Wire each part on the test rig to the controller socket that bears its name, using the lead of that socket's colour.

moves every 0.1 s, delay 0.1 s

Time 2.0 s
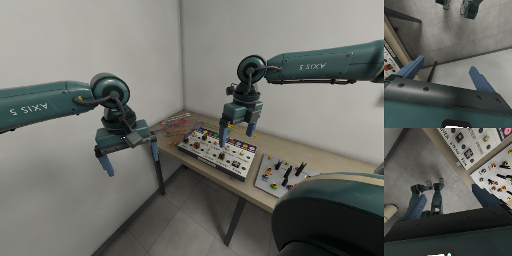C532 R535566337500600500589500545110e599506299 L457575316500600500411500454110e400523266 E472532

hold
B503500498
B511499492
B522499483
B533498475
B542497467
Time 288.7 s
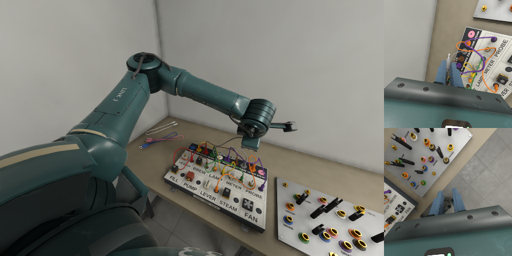C534 R594592253523597511543500410022e619529183 L554581342533579552460562432011e468519342 E540534

L505504460513533522500
L505505461514533523500
L505507462515533523500
L505510461515532523500
L505513462515531524500
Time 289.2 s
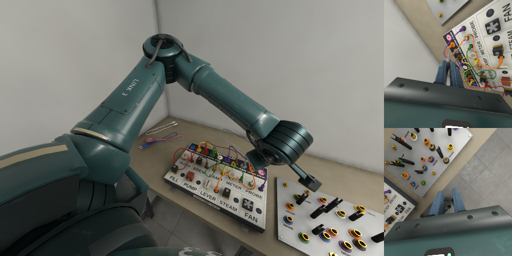C534 R594592253523597511543500410022e619529183 L556583320533579552410543491011e483511334 E540534

L504516463515530524500
L503524469512525520500
L501533477509519515500e533509479
L499542488505511508500
L498547496502504503500
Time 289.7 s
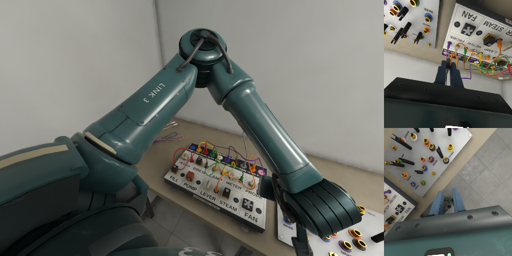C534 R594592253523597511543500410022e619528183 L558595303529577557410502544011e503510321 E540534

L498545500
L499537500
L499524500
L499513500
L500505500
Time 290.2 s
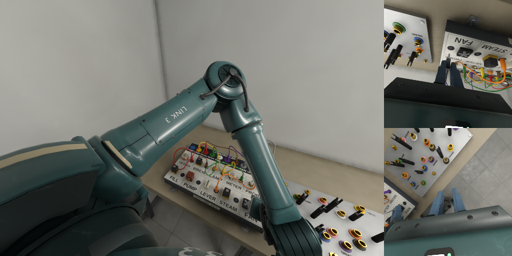C534 R594592253523597511543500410022e619528183 L557615302529577557412499547011e512523319 E540534

hold
L500500500
hold
hold
hold
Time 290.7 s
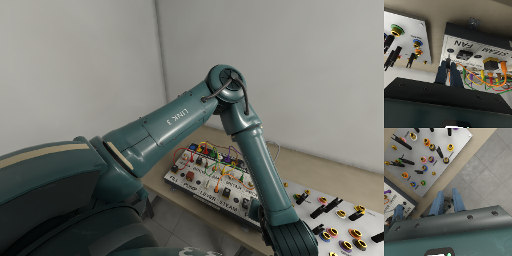C534 R594592253523597511543500410022e619529183 L557617302529577557412499547011e513525319 E540534

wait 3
L500501500
L500503500
L499505499
L499505499
L500505500
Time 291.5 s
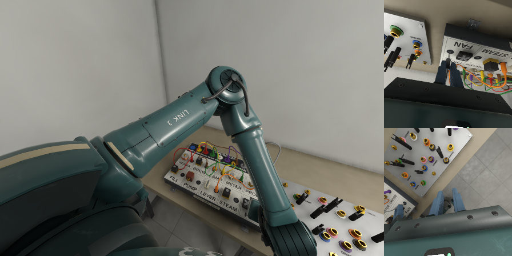C534 R594592253523597511543500410022e619529183 L557618302529577557412499547011e513525319 E540534

L500505500
L500505500
L500504500
L500504500
L500504500
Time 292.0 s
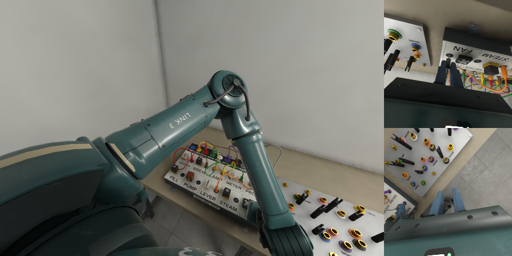C534 R594592253523597511543500410022e619528183 L557620302529577557412499547011e514527319 E540534

hold
hold
hold
hold
hold
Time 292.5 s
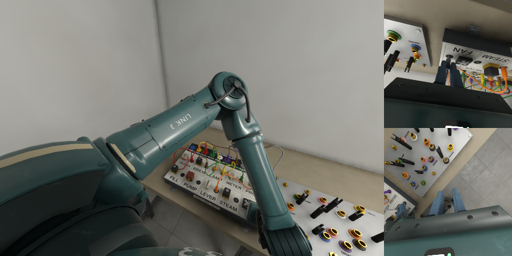C534 R594592253523597511543500410022e619529183 L557621302529577557412499547011e514528319 E540534

L500503500
L500505499
L500506499
L499507499
L499509499
L499510499
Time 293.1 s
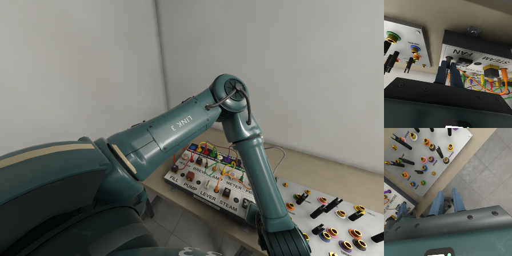C534 R594592253523597511543500410022e619529183 L557622301529576558412499547011e515529319 E540534

L499510499
L499510498
hold
hold
hold
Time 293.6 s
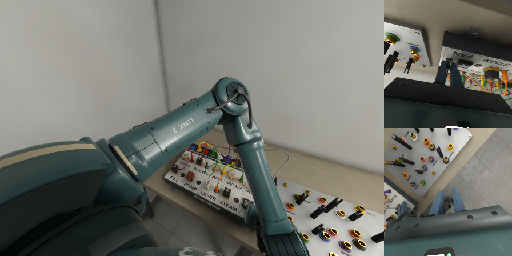C534 R594592253523597511543500410022e619529183 L557623302530575559411499546011e516530318 E540534

hold
hold
hold
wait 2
L499505499498501501500
L500501500499500500510
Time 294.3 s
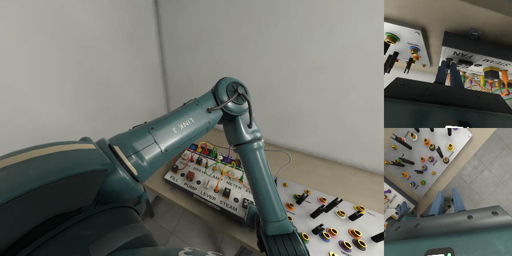C534 R594592253523597511543500410022e619529183 L557623302530575559411499546011e516530318 E540534

L500500500500500500506
hold
hold
hold
L499496498
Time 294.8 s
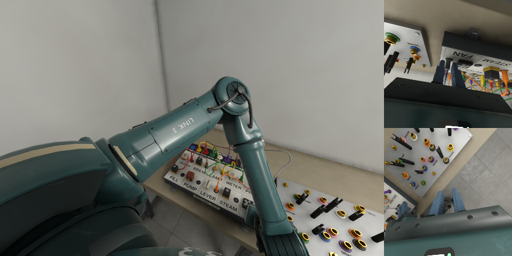C534 R594592253523597511543500410022e619528183 L557623301530575559412499547017e516530318 E540534

L498491495
L496481491
L494471488
L494460489
L496453493500499500527
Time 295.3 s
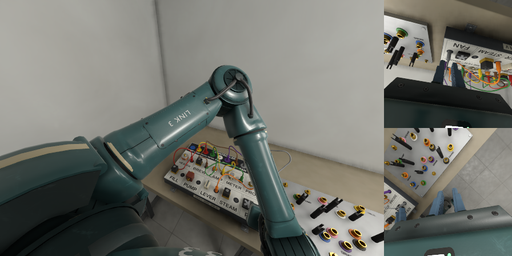C534 R594592253523597511543500410022e619528183 L554613297530575559412499547017e515524317 E540534

L497450500499496498500
L496452507497492494500
L494460517494484489500
L492470526491476484500
L489478532490472481500e466493521
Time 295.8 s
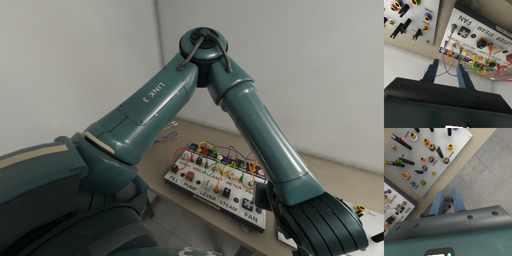C534 R594592253523597511543500410022e619529183 L552588301529575559405513530044e502509322 E540534

L487482535491470480500
L486486536491469480500
L485489537492469481500
L483491538492469481500
L481492538493468481500
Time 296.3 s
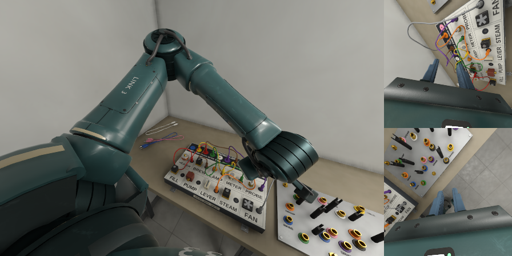C534 R594592253523597511543500410022e619529183 L545581318523576560414545476044e483509334 E540534

L479494539494468481500
L478497539495468482500e467508510
L476499540496468482500e468508508
L474500540497467482500
L471503540498467483500
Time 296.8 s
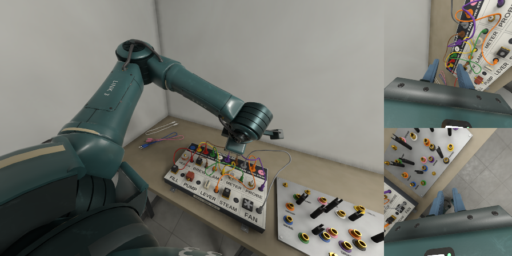C534 R594592253523597511543500410022e619529183 L534578340513577563464563431044e464514341 E540534

L470505540499467483500
L467507542500465483500
L462510543501464483500
L458512543503463483500e470515500
L456515542505462483500e473515499
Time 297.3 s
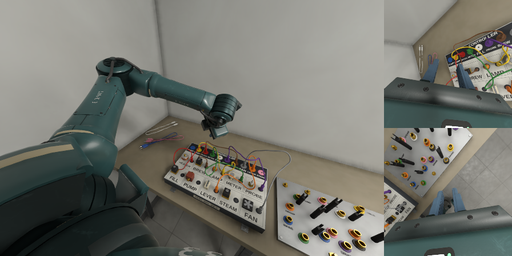C534 R594592253523597511543500410022e619529183 L514582365494577564541561432044e447523344 E540534

L455516541506463484500e475516498
L454518539507464485500e478518498
L454519535508466486500e479516497
L454520533509467488500e483514497
L453521531510468489500e486513497
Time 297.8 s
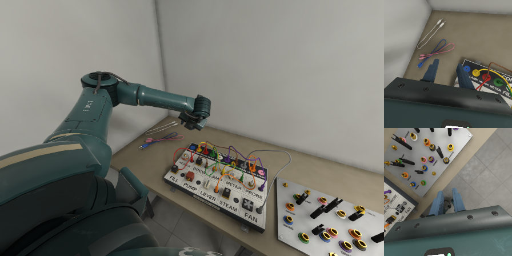C534 R594592253523597511543500410022e619528183 L489591387472574562587546484044e433532342 E540534

L452522529511469490500
L450523527512469491500
L448523526513469492500
L448524524514470493500
L448525522515471493500
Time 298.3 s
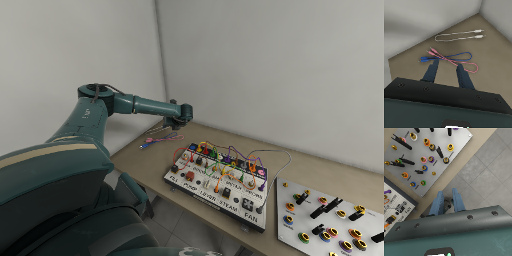C534 R594592253523597511543500410022e619529183 L462604402449568553585527546044e427539341 E540534

L447526519516472495500e501511501
L449527517515474496500e507511503
L459527513513479497500
L469526509510485498500
L482521505505492499500
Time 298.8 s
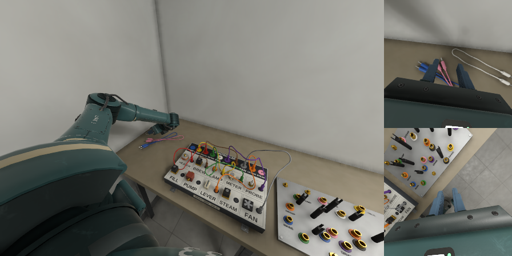C534 R594592253523597511543500410022e619529183 L435619412432560542554503584044e428546342 E540534

L492514502502497500500
L498506501
L500502500
hold
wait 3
L501499500
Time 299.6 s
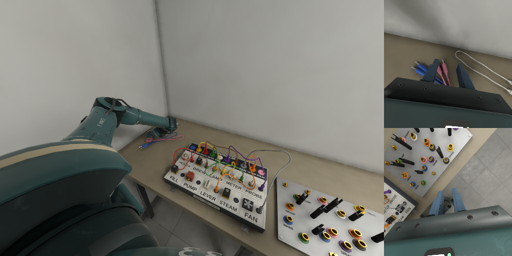C534 R594592253523597511543500410022e619529183 L432624413430559541550500587044e430550342 E540534

hold
hold
hold
L504505503500500500486
L508510506
L509515507
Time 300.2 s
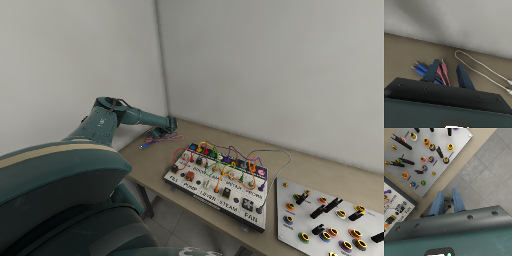C534 R594592253523597511543500410022e619529183 L433624413430559541550500587043e431550343 E540534

L508517506
L505516504
L502513501
L500509500
L500506500
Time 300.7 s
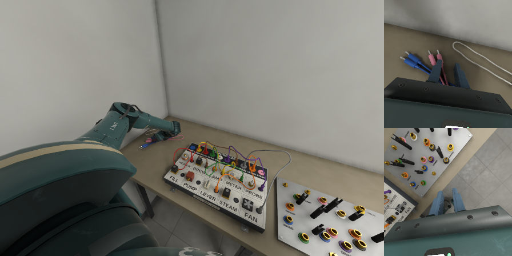C534 R594592253523597511543500410022e619529183 L436632416430559540550500587030e439555344 E540534

L500503498
L500501496
L499500494
L498500493500500500490
L495500496
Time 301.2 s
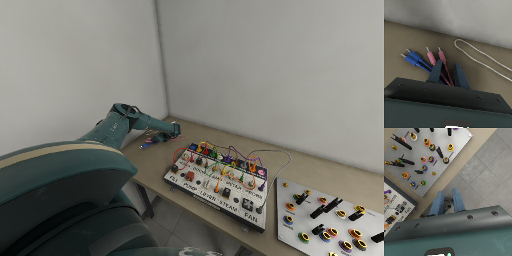C534 R594592253523597511543500410022e619529183 L436634414430559541550500587029e438556344 E540534

L491501500
L487501502
L486502502
L491501501
hold
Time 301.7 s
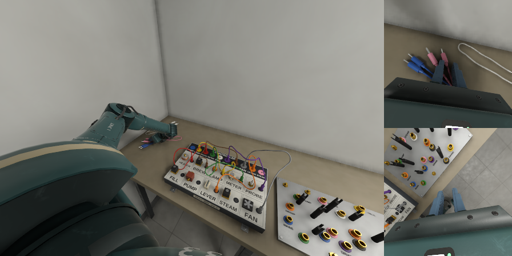C534 R594592253523597511543500410022e619529183 L431634414430559541550500587019e435555343 E540534

hold
L500501500500500500480
hold
hold
hold
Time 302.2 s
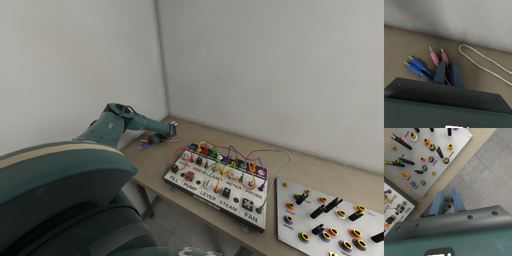C534 R594592253523597511543500410022e619529183 L430634414430559540550500587014e435555343 E540534

L500500501
hold
L500499500
L500492500
L500484500
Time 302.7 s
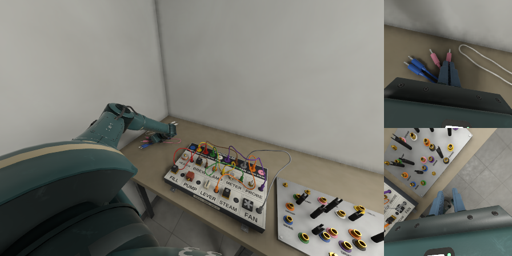C534 R594592253523597511543500410022e619529183 L430634414430559540550500587002e435555343 E540534

L500480500
L499481500
L499489500
L500496500
hold
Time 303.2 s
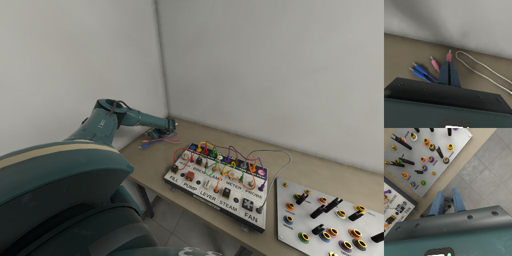C534 R594592253523597511543500410022e619529183 L430626414430559541550500587002e430551342 E540534

hold
L502505500
L504510501
L506514501
L507516501
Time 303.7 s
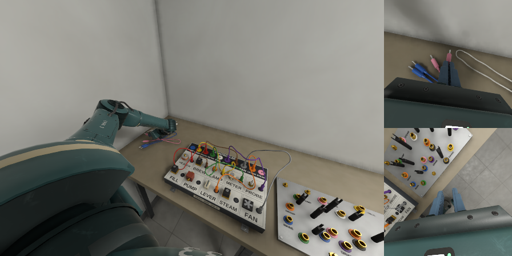C534 R594592253523597511543500410022e619529183 L431627414430559540550500587002e432552343 E540534

L506514500e512506503
L505510500500500500520e510503502
L503506500
hold
hold
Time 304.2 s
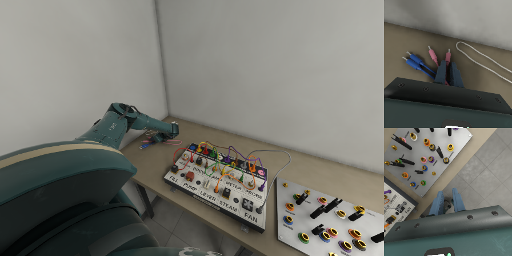C534 R594592253523597511543500410022e619529183 L434634414430559540550500587011e437556344 E540534

L499498500
L499494501
L498489501
L497484502
L496480502
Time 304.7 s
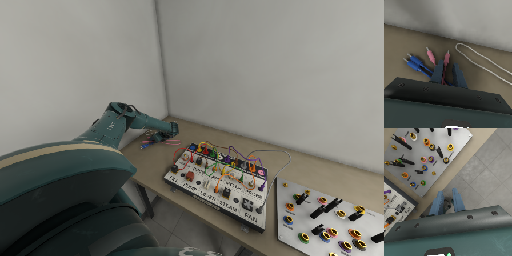C534 R594592253523597511543500410022e619529183 L433632414430559540550500587022e436554344 E540534

L497482501
L498486501
L499493501
hold
L500500500
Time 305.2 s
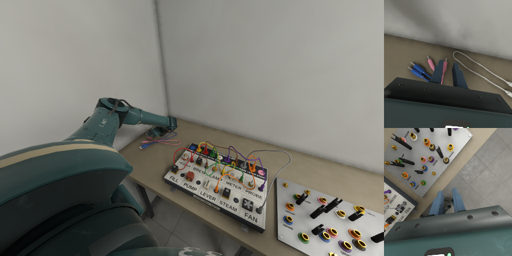C534 R594592253523597511543500410022e619529183 L432624415430559540550500587022e432550343 E540534

hold
L499501500500500499495
L497505501
L494510502500501500500
L493516503
L492520503500501500500
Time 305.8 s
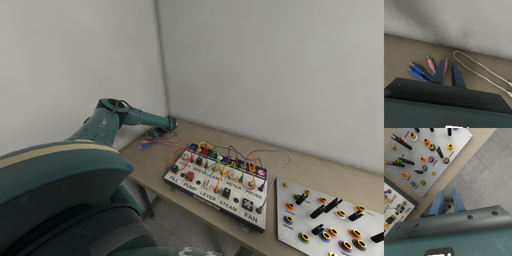C534 R594592253523597511543500410022e619529183 L431625415430559540550500587017e432551343 E540534

L495520502500501500500
L498517501
L500511500
L500506500
L500504500
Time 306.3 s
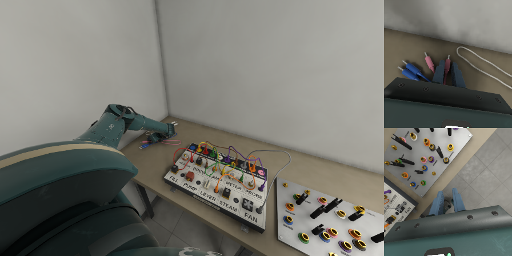C534 R594592253523597511543500410022e619529183 L428635416431559541551500586017e435556343 E540534

hold
L500504500499500499482
hold
hold
hold
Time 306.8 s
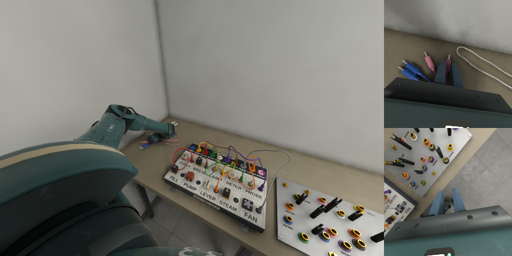C534 R594592253523597511543500410022e619529183 L428635417430559542551500586011e435557344 E540534

L500500500
L500491500
L499483500
L500479499
L500484499
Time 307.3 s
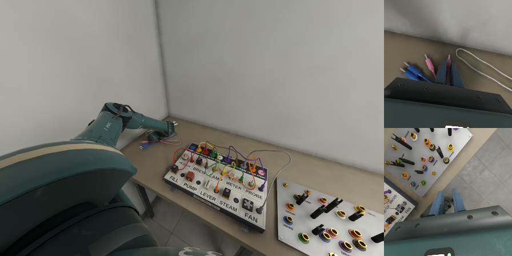C534 R594592253523597511543500410022e619529183 L428631416431559541551500586010e433554343 E540534

L500493501
hold
L500500500
hold
L501495500500501500500
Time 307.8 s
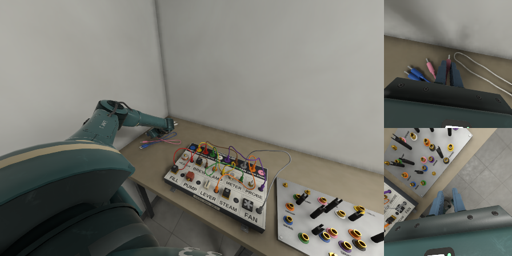C534 R594592253523597511543500410022e619529183 L428627416431559541551500586010e431552342 E540534

L502487500500502500500
L505474500499504499500e487483496
L508459501499506499500
L510449501499508499500
L511445501498509499500
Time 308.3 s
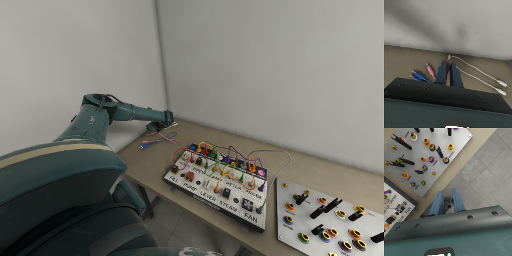C534 R594592253523597511543500410022e619529183 L430616417434560545556500583010e425546341 E540534

L511444501498509499500
L510444501498508499500
L510444501499508499500
L511445501499509499500
L511445501498509499500
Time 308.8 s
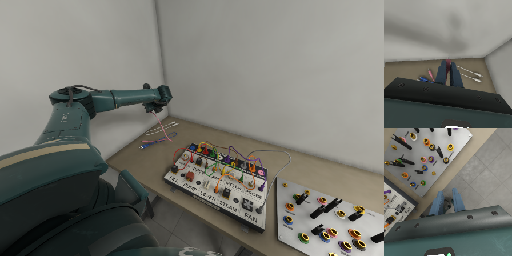C534 R594592253523597511543500410022e619529183 L436585417444563553570501572010e415540335 E540534

L511444501498508499500
L512444501498508499500e502485499
L512444501498509498500
L511443501499509498500
L511444500499509499500
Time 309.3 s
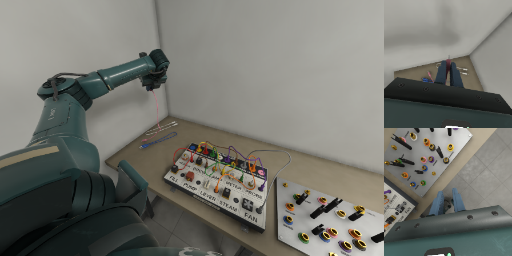C534 R594592253523597511543500410022e619529183 L443551418457567560582501558010e414533334 E540534

L511445500499509499500
L512444501498508499500e515476502
L512445501498508499500e519471502
L512446500499508499500
L509455500499507499500
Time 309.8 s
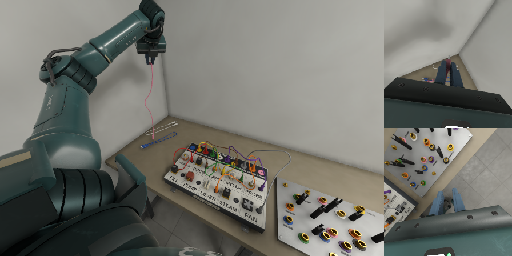C534 R594592253523597511543500410022e619528183 L449520418468570564590501543010e421521335 E540534

L506468500499505499500
L503482500500503499500
hold
hold
L500500501
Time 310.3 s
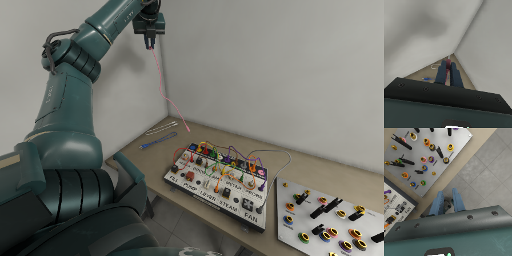C534 R594592253523597511543500410022e619529183 L452508417474571566593500537010e427514335 E540534

hold
L501500500
hold
hold
hold
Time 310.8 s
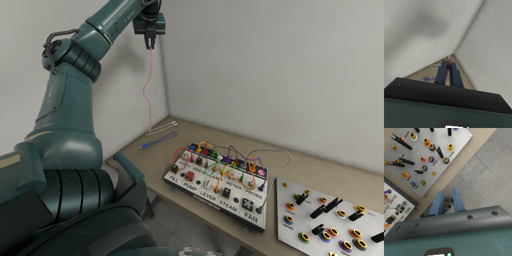C534 R594592253523597511543500410022e619529183 L452508418474571566593500537010e428514335 E540534

hold
hold
hold
hold
hold
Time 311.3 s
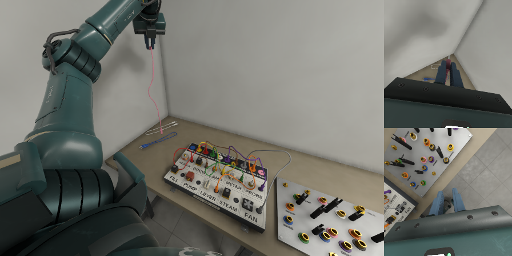C534 R594592253523597511543500410022e619529183 L452508418474571566593500537010e428514335 E540534

hold
hold
hold
hold
hold
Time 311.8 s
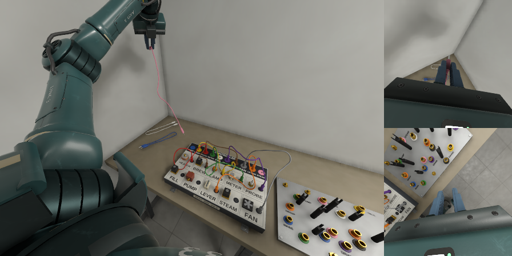C534 R594592253523597511543500410022e619529183 L452508418474571566593500537010e428514335 E540534

hold
hold
hold
hold
hold
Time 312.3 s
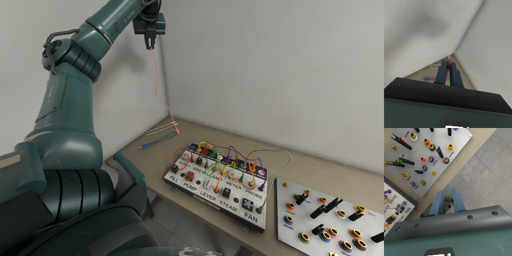C534 R594592253523597511543500410022e619529183 L452508418474571566593500537010e428514335 E540534

hold
hold
hold
hold
hold
